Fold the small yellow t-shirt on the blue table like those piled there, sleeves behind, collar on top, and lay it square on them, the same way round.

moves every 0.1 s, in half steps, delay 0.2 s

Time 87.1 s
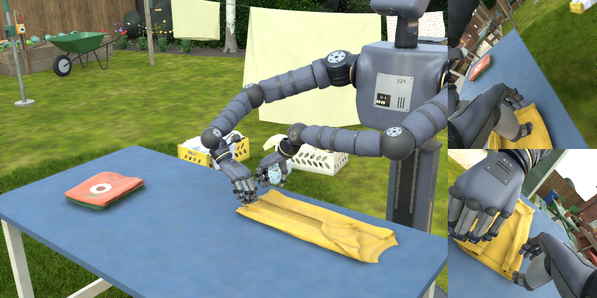C521 R510684617508599492572489432037t515521624i521573625m504572625r487573622l472575609e523621701 L536684641504600497583495444037t515479624i521427625m504427625r488427621l473425609e616627578

R501522497e499502492 L496518506497504499500
R502518499500498500500 L497514503500502500500e501516513
R500514500 L500512500e507524510
R502512499 L502512499e505516507
R502512499 L499514498
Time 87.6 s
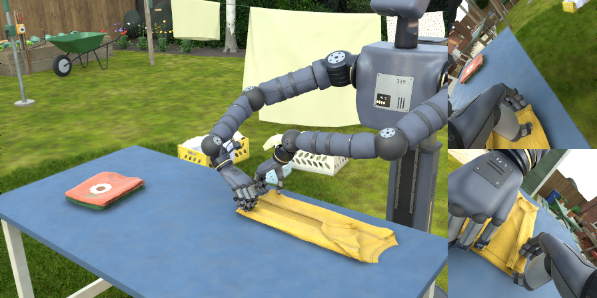C521 R510690616507599493573490433037t515521624i521573625m504572625r487573622l472575609e523623699 L534690643506600496580493441037t515479624i521427625m504427625r488427621l473425609e615630584

R500512500 L500512500
R500512500 L501512502
hold
hold
R501504502
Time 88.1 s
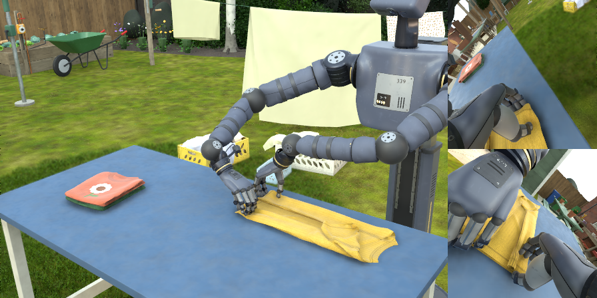C521 R510693616508599493574490433037t515521624i521573625m504572625r487573622l472575609e523624698 L534693642505600496581493441037t515479624i521427625m504427625r488427621l473425609e616633585

hold
Rt500504500i500497500m500496500r500496500l500495500 Lt500496500i500503500m500504500r500504500l500504500
R502502499i500496500m500495500r500495500 L501502497t500495500i500504500m500505500l500505500
R505502496t500504500i500496500m500495500r500495500l500494500 L503502497i500504500m500505500r500504500l500505500
R505502496t500504500i500496500m500495500r500495500l501495500 L504500494t500496500i500504500m500505500r500504500l500505500
R504502498t500504500i500496500m500495500r500495500l501495500 L504500494t500496500i500504500m500505500r500504500l500505500
R504502498i500496500m500495500r500495500l500495500 L502502495t500496500i500504500m500505500r500504500l500505500
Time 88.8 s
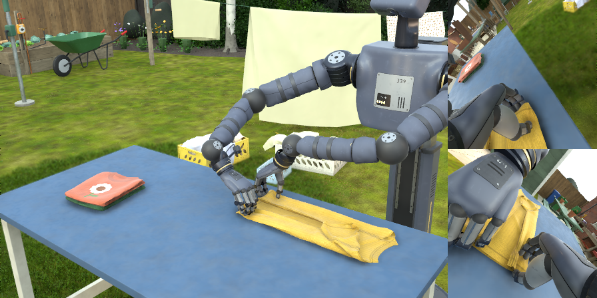C521 R511693616507599493574490433029t515524624i521569625m504568625r487569622l472570609e523624697 L535694642505600496581493441030t515476624i521431625m504432625r488431621l472430609e616633585

R503502497t500504500i500496500m500494500r500495500l500495500 L503502497t500496500i500504500m500505500r500504500l500505500
R503502497t500504500i500495500m500494500r500495500l500495500 L503502497t500496500i500504500m500505500r500504500l500505500
R503502497t500504500m500494500r500495500l500495500 L504502494t500496500i500504500m500505500r500504500l500505500
R503504497t500505500i500495500m500494499r500495500l500495500 Lt500496500i500504500m500506500r500504500l500505500
R503504497t500505500i500495500m500494499r500495500l500495500 L502502495t499496500i500504500m500506500r500504500l500505500
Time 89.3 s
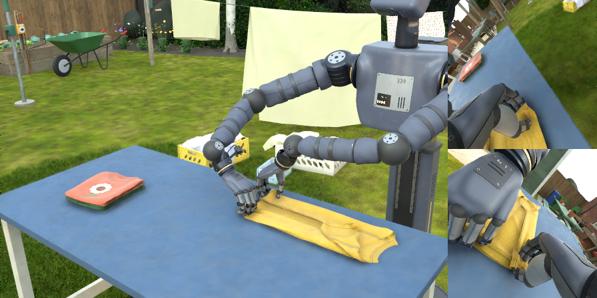C521 R512693615508599493574490433019t515529624i521563625m504561626r487561622l472562609e523625697 L536694641505600496581493441018t515471624i521437625m504439626r488437621l472437609e617633583

Rt500505500i500495500m500494500r500495500l500495500 L502502495t499496500i500504500m500506500r500504500l500505500
R501504497t499506500i500495500m500495500r500495500l500495500 L503502497t499495500i500505500m500506499r500505500l500506500
Rt499507500i500494500m500494500r500495500l500495500 L501502497t499495500i500505500m500506499r500505500l500506500
R500504500t499508499i500494500m500493499r500495500l500495500 Lt500494500i500505500m500507499r500505500l501506500
Rt500504499i500493499m500498499r500495500 Lt500493499i500506499r500505500
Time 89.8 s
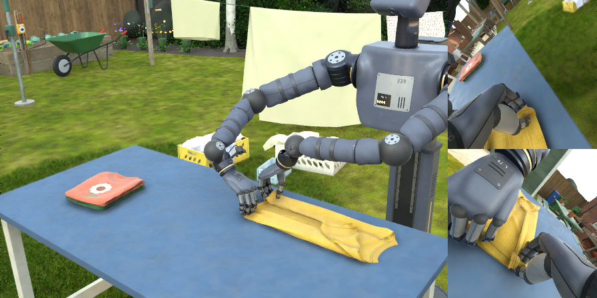C521 R513693614508599493574489433008t516533625i521557626m504555626r487554622l472554609e523625697 L537693640505600496580493441007t515466625i521442626m504446626r488443621l472445609e618634582

Ri500492498 Lt500497499i500507499r500505500
Rt501515496m501495498 Li500508499r500505500
Rt503533487i499485493m501489495 Lr500504500
Rt506547475i498477488m501485493 Lt501484495i499507497m500505497
Rt506550470i497474486m501484491 Lt503466486i498514493m501510494
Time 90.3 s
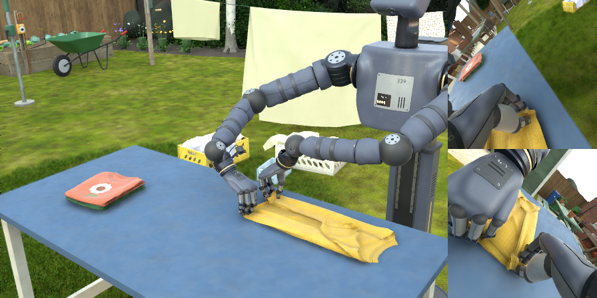C521 R513693614508599493574489433005t516533626i521553626m504553626r487547622l472549609e523625697 L537693640505600496580493441003t515467626i522447626m504450627r487450622l473451609e618634582

L501504497t506451474i497522488m502514492
Lt507449470i497523487m502516491
Ri497473485 Lt507449470i496524486
Rm500483491
Ri497472485
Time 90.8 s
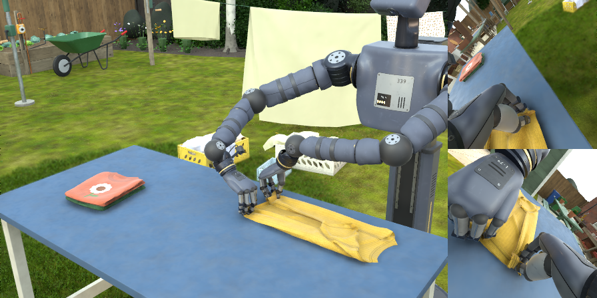C521 R513693614508599493574489433002t516537625i521553626m505553626r487547622l472549609e523625697 L537693640505600496580493441001t515465625i522448626m503450627r487452622l473451609e618634582

R500504500 L499502498t507451470i497528485
R499498498t506549470 L501498497
R501492497 L503490497501500502500
R504484494501500502500m502482491 L504482494
R508476492 L508476492503500503500t507451470
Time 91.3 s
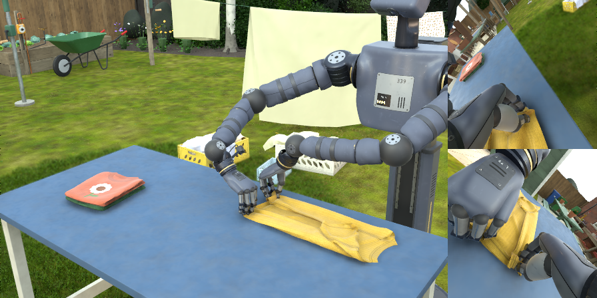C521 R513693614508599493574490433001t516537625i522553626m503553627r487547622l472549609e523625697 L537693640505600496580493441000t515463625i521447626m504449627r487452622l473451609e618633581

R509470492501500502500 L510472493504500505500i497529485
R510468489502500504500 L510470489504500505500
R513468485 L514468487504500505500
R519468483503500501500 L519466483504500505500
R522464480503500503500 L523466479504500505500
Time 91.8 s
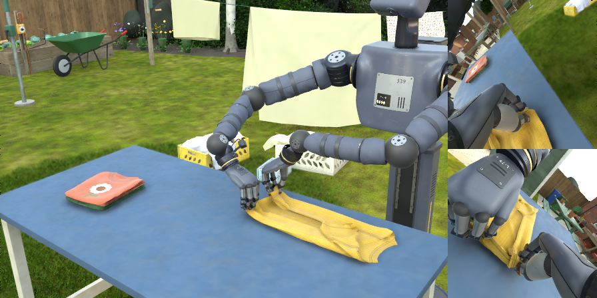C521 R515686612506600494574492433001t516537625i522553626m504553627r487547622l472549609e523622698 L539687638502600499581498441000t515462625i521447626m504449627r487452622l473451609e620632576

R526464475503500503500 L526466475504500505500
R529466472503500503500 L530466474505500507500e530488454
R532466468e494482481 L533466470505502507500e534488452
R534468468502500504500 L536468467505502507500
R536470467503500503500 L536472467505502507500
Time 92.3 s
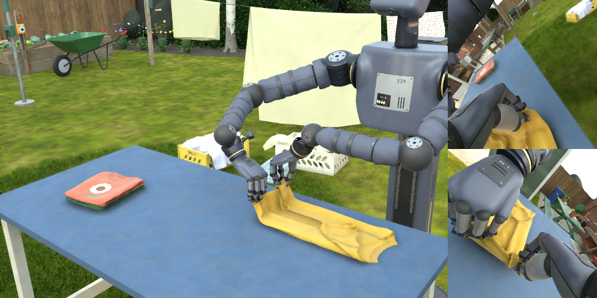C521 R521677606503600497574495433001t516537625i522553626m504553627r487547622l472549609e521619696 L545677632496600503581505441000t515462625i522446627m504449627r487452622l473451609e627630565

R538474466503500503500 L538476466505502507500
R537478464503500503500 L538480466505500507500
R537484464503500503500 L537484464505500507500
R537488464502500505500 L538488466505502507500
R539490465502500505500 L539490465507502506500
